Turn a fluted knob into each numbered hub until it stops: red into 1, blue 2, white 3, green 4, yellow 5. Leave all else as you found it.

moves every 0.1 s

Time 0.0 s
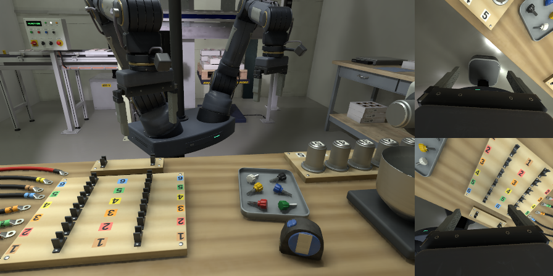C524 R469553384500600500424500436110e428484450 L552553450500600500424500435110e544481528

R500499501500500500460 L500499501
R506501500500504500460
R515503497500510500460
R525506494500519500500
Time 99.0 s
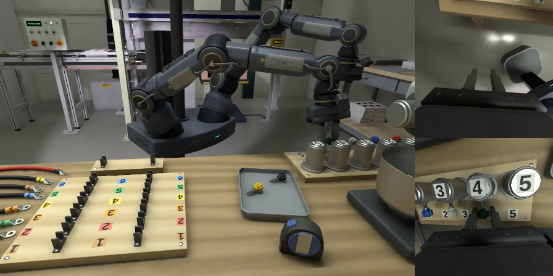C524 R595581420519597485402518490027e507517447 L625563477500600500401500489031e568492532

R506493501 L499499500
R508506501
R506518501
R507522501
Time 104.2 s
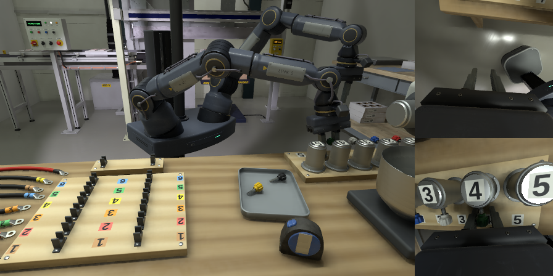C524 R596589419519597485402517489027e509521447 L625563477500600500401500489031e569492531

R490472499 L497498501
R491471498 L497498500
R497477498
R505489499
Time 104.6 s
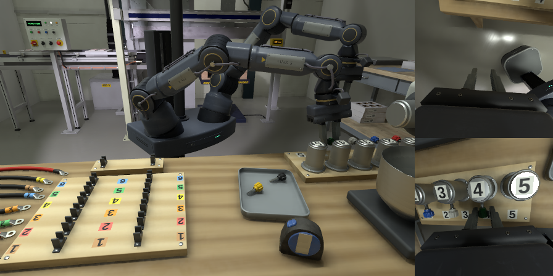C524 R595581419519597485402517489026e507518447 L624563477500600500401500490031e568492532

R508503500
R507518502
R507525502 L500500500
R506525503 L500499501
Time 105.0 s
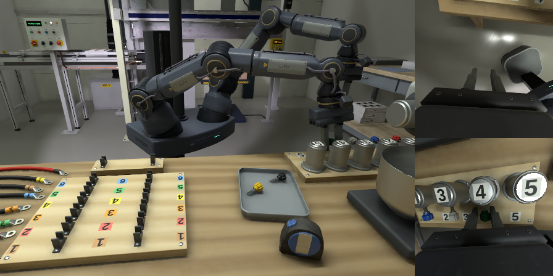C524 R596583419518597484402517490027e510523448 L624563477500600500401500490031e568492531

R499519503
R492509502
R489493499 L498499500
R490480499
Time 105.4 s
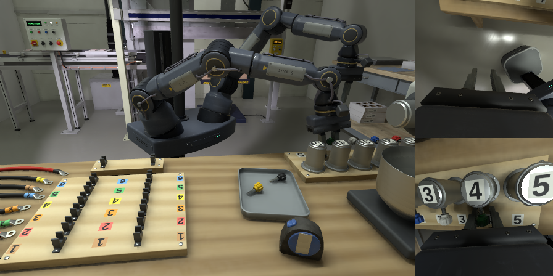C524 R596589419519597485402517489027e509521447 L625563477500600500401500489031e569492531

R490474498
R491472498
R494479499
R499491501
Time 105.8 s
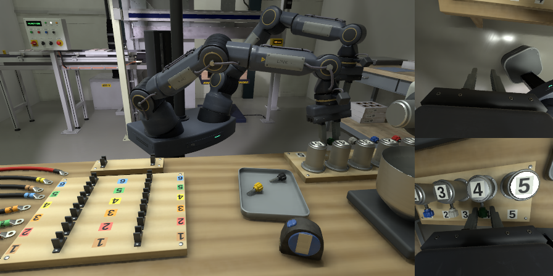C524 R595581419519597485402517489027e507517448 L625563477500600500401500489031e568492532

R500496502500500500474 L500499501
hold
L499500501
R499500500
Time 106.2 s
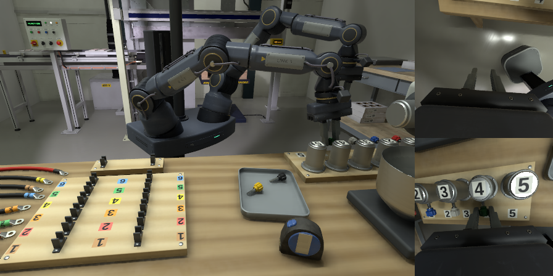C524 R595580420519597485402518490022e508518448 L624563477500600500401500490031e568492531

R498500500
hold
hold
L499499500
hold
hold
R498500501
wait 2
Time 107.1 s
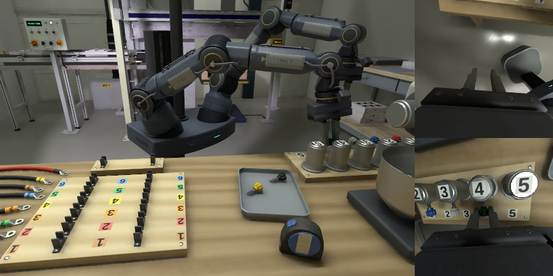C524 R595580420519597485402518490020e508518448 L625563477500600500401500489031e568492531

R499500500500500493500
R500500500501500486500
R500499500502500482500e471479482
R500499500503500482500
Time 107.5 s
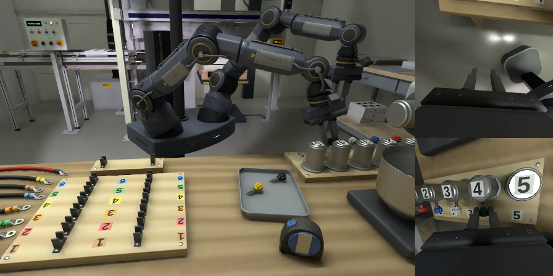C524 R596580420534593486406533490021e500511444 L624563477500600500401500489031e568492531

R500498501503500481500
R499497501502500483510
R498497501501500489500
hold
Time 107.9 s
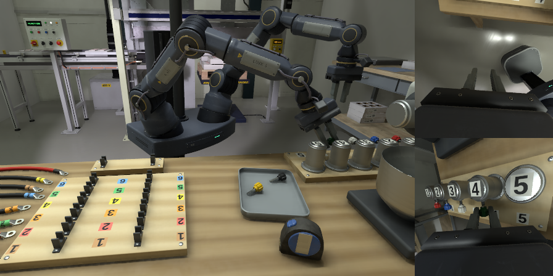C524 R596580420554583488416554491020e491506440 L625563477500600500401500489031e568492531

hold
hold
hold
hold
hold
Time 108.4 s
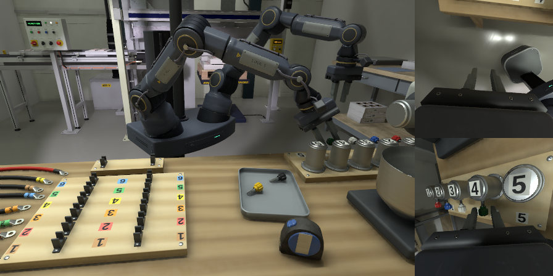C524 R596580420555583488416554491031e490505439 L624563477500600500401500489031e568492531

R499499500
R498498501
R494492506
R487485509500501501500
R472480504501506503500
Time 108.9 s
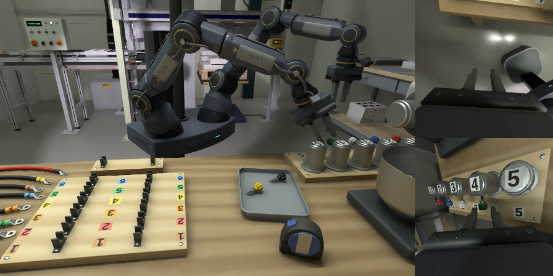C524 R593577422554583488416553491031e488502441 L625563477500600500401500489031e568492531

R458479495502512507500
R449482480504519510500
R445490468506525513500
R445497462508528514500
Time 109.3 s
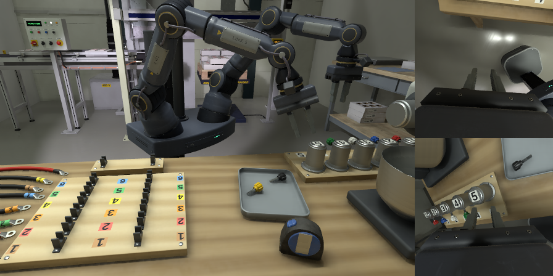C524 R573570414538591481411541518031e478493445 L624563477500600500401500489031e568492531

R447500460510530514500e494502492
R448504459512531513500
R449509458513530512500
R452514459512528510500
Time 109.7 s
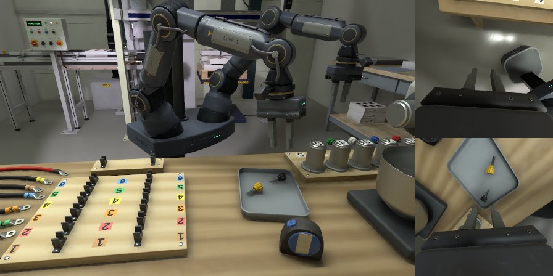C524 R548573394509599488426515566031e476495440 L624563477500600500401500489031e568492531

R458517463511524508500
R467520471509518505500
R475524478507513503500
R485522487504507502500
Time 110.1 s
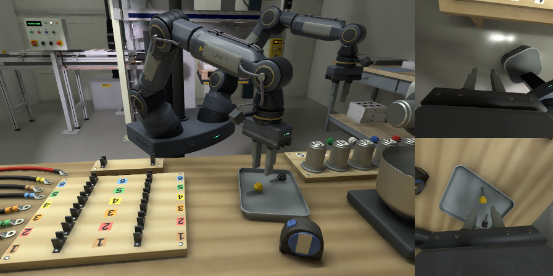C524 R535582382500600500445500583031e476502432 L624563477500600500401500489031e568492531

R494516494
R498509499
hold
hold
hold
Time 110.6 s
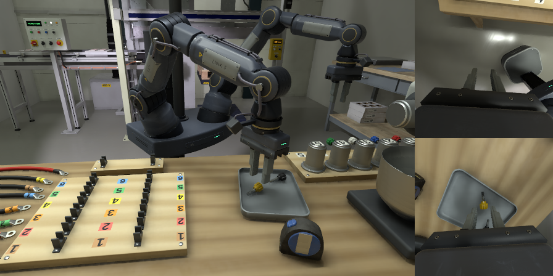C524 R534586382500600500445500584031e476504430 L624563477500600500401500489031e568492531

hold
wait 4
R500506501500501499500
R500513501
R500517500
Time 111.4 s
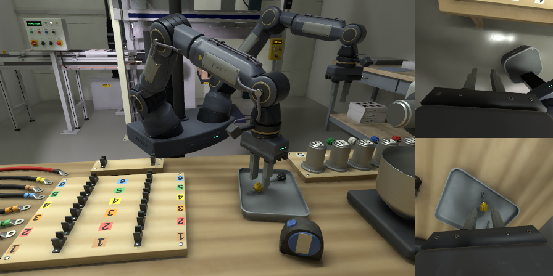C524 R534588382501600500446500584031e477505430 L624563477500600500401500489031e568492531

R499516500
R499512501
R499507501
hold
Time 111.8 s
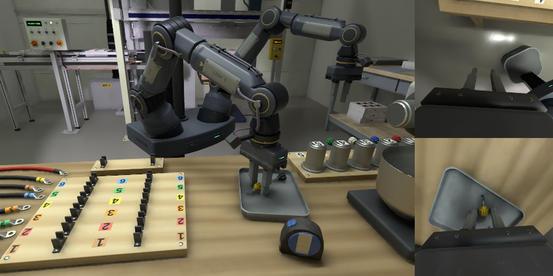C524 R534594382501600500446500584031e478506429 L624563477500600500401500489031e568492531

hold
R499499501500500500469
hold
hold
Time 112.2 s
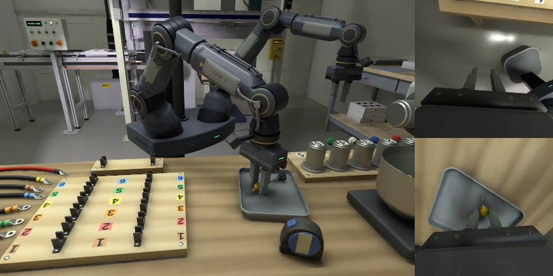C524 R534594382500600500446500584021e478506429 L624563477500600500401500489031e568492531

hold
hold
hold
R500490500
R501481502
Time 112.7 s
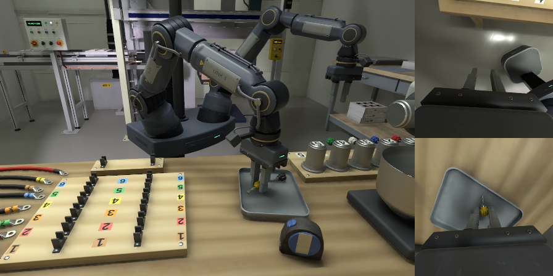C524 R534592382500600500446500584020e478506429 L624563477500600500401500489031e568492531

R506476510500496501500
R512476519500490503500
R521479530500482505500
R528483538500476507500e520502512
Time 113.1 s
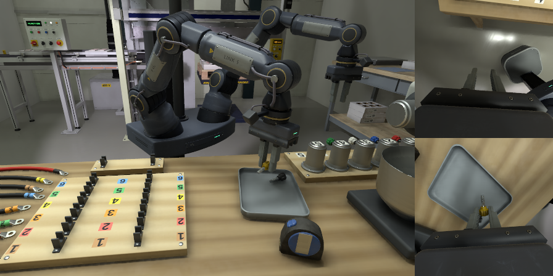C524 R540583389497600500434498575020e480503433 L624563477500600500401500489031e568492531

R531488541499470508500e525506513
R532490541498466509500
R533492543497465509500
R534494541496465508500
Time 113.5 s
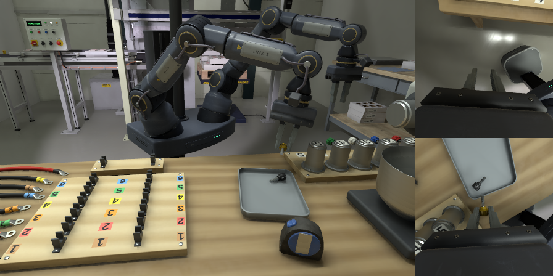C524 R557578409484598491405487529020e492506441 L625563477500600500401500489031e568492531

R535496538496468507500
R535498536496473506500
R530500528496480504500
R526502521497486502500
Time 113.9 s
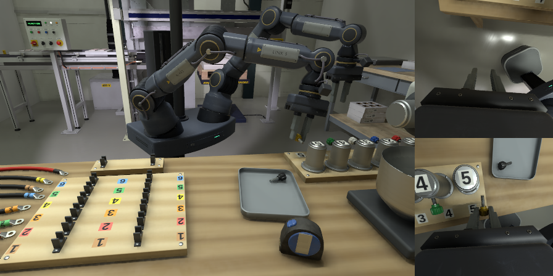C524 R571578423481596479402480493020e505511452 L625563477500600500401500489031e568492531

R518504509499493500500
R511505500
R504503497
hold
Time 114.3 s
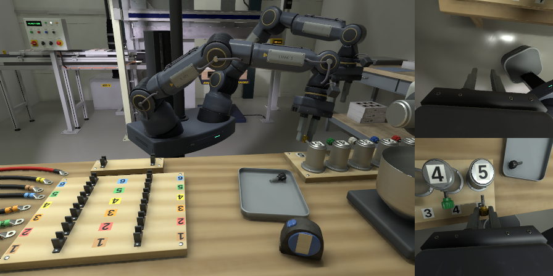C524 R576580424482596478403480490020e510516454 L625563477500600500401500489031e568492531

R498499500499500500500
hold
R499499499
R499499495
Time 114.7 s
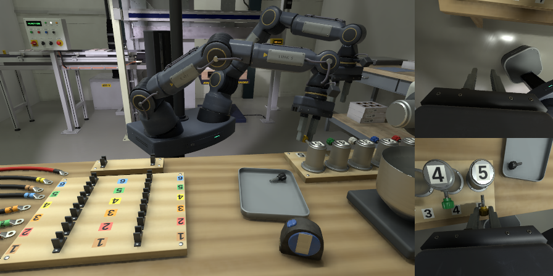C524 R576580424482596477403479490020e510516454 L625563477500600500401500489031e568492531

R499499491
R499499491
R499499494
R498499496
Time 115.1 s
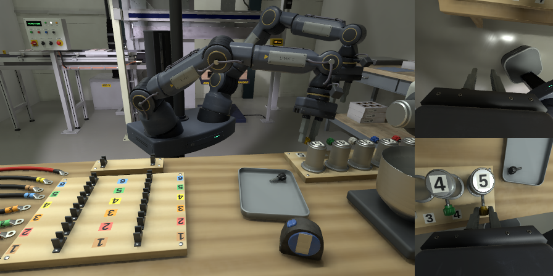C524 R576580421482596477403479490020e510518453 L625563477500600500401500489031e568492531

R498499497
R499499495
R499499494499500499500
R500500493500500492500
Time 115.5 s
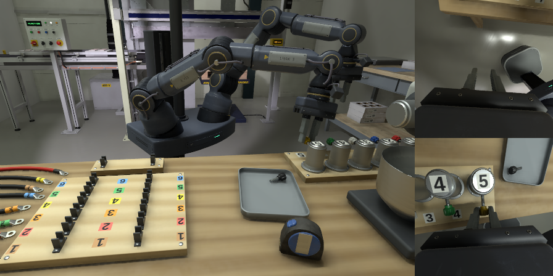C524 R576579421482596478403479490020e511519453 L625563477500600500401500489031e568492531

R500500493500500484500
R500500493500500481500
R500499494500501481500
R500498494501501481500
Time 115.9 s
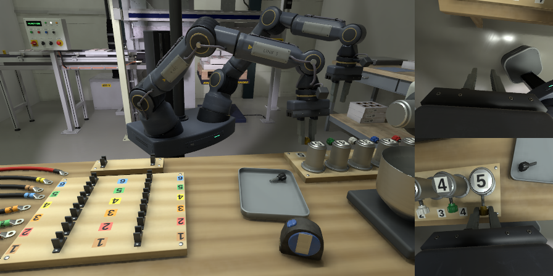C524 R577580421506598481401504489020e498506448 L624563477500600500401500489031e569492531

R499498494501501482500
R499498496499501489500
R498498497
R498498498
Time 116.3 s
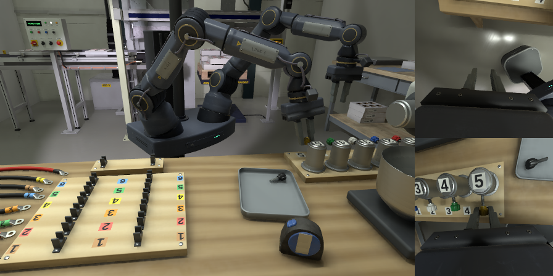C524 R577580421522596482403521490020e490501446 L625563477500600500401500489031e569492531

hold
hold
R498499500499500506500
R497499503498500513500
R497499507497500518500
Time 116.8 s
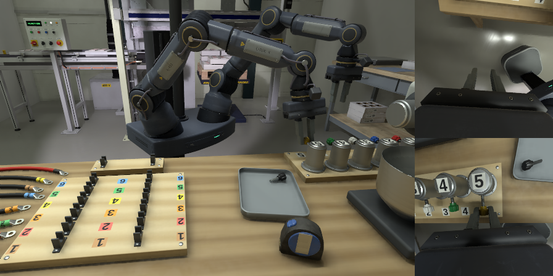C524 R577580421516597481402514490020e494503448 L624563477500600500401500489031e568492531

R497499508497500519500 L499499500
R497499506498500519500
R497499504498500518500
R497500502499500511500
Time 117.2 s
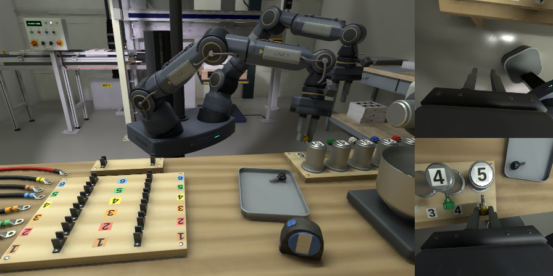C524 R576579424485596477402483489020e508514454 L625563477500600500401500489031e568492531

hold
hold
hold
hold
hold
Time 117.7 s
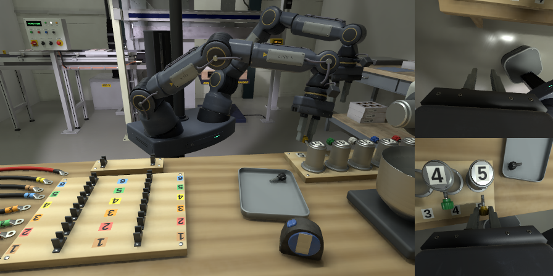C524 R576580424482596477403480490020e510516454 L625563477500600500401500489031e568492531

hold
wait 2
R498499500492499499500
R498499499486497499500
R498498501490497499500
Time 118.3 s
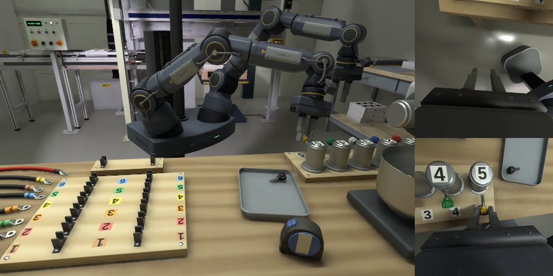C524 R576580424484592465403479489020e509513457 L625563477500600500401500489031e568492531

Re499499499
hold
R499499499
hold
R499499500
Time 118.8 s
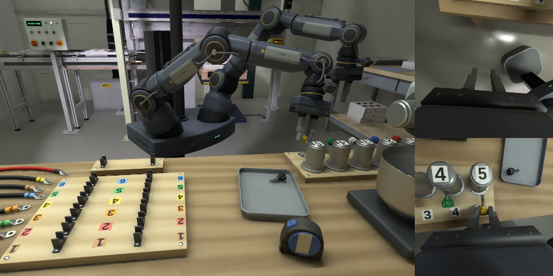C524 R576580423484592464403479489020e508512457 L625563477500600500401500489031e568492531

R499499496
R500499493
R500499493
R500499494
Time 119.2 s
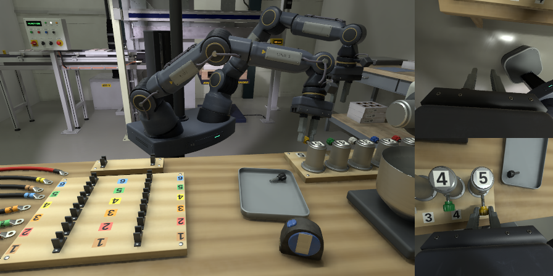C524 R576579421484592464403479489020e509514456 L625563477500600500401500489031e568492531

R499499496
R499499497
R499499496
R499499495500500498500
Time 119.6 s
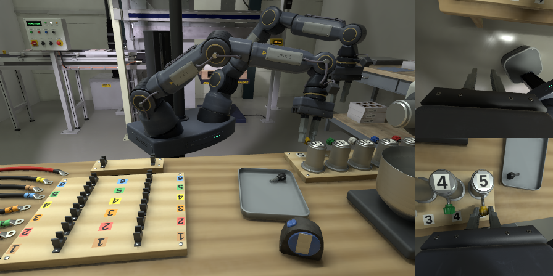C524 R576579420484592465403479489020e509515456 L625563477500600500401500489031e568492531

R500499495501500492500
R501499497502500485500
R501499497502500481500
R501499497501500481500 L499499500
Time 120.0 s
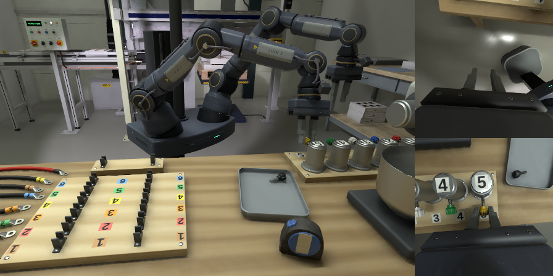C524 R577580420498594467401494489020e501506453 L624563477500600500401500489031e569492531

R501499497501500481500
R501499498501500483500
R500499500501500489500
R499499502
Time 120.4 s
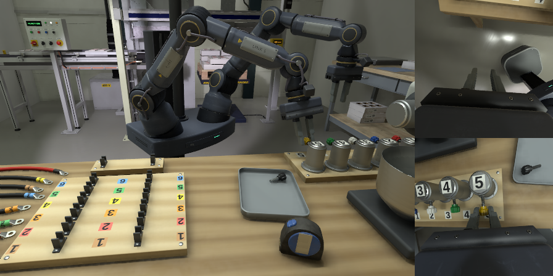C524 R577580420522593469402519489020e491499450 L624563477500600500401500489031e569492531

hold
hold
R499499501
R499499500500500499510
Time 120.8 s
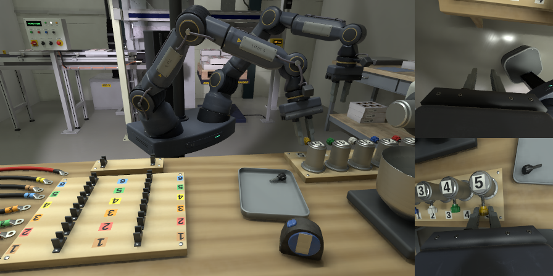C524 R577580420523592469403521489020e491498450 L625563477500600500401500489031e568492531

R499499500500500499505
hold
hold
hold
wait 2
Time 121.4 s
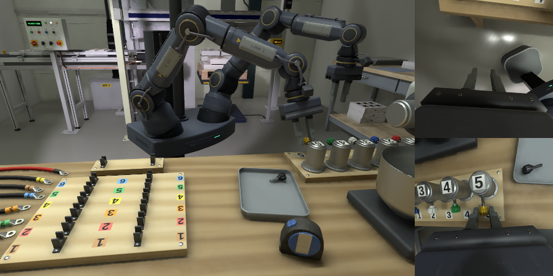C524 R577580420524592469403521489025e490498450 L625563477500600500401500489031e568492531

hold
R499499500500500501500
R499500500505500505500
R499501501511499509500
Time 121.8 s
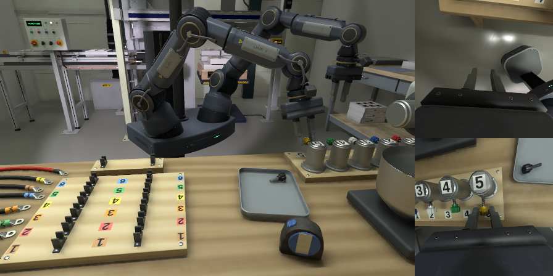C524 R577579420520594472402518490025e492500449 L625563477500600500401500489031e568492531

R498501500514499510500
R498499501514499510500
R501498501514498511500
R504499502513498510500
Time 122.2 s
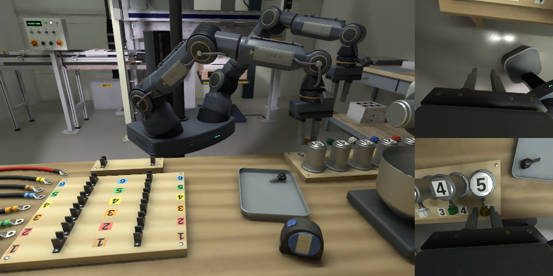C524 R577580420503600495401502490026e499510444 L624562477500600500401500489031e568492531

R504509501508499505500
R503520501
R503527500
R502527500 L500500500
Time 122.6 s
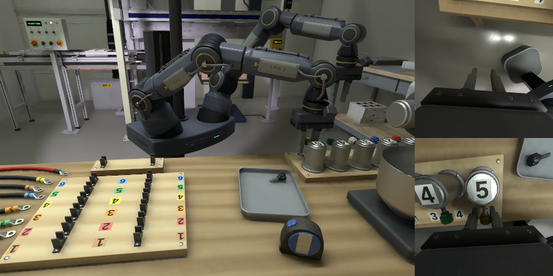C524 R577586420499600500401499489027e503517442 L624562477500600500401500489031e568492531

R497516500 L499500500
R491504499
R491489499
R494477499 L498498501
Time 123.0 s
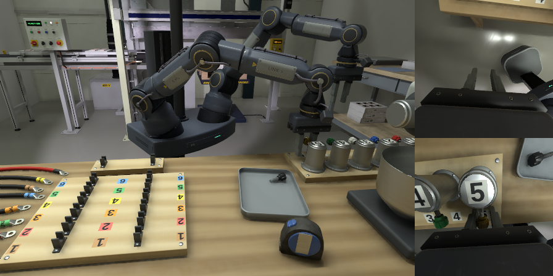C524 R576589420500600500401500489026e501515441 L625563477500600500401500489031e568492531

R495471500 L498498501
R497472500
R501482500
R508494501
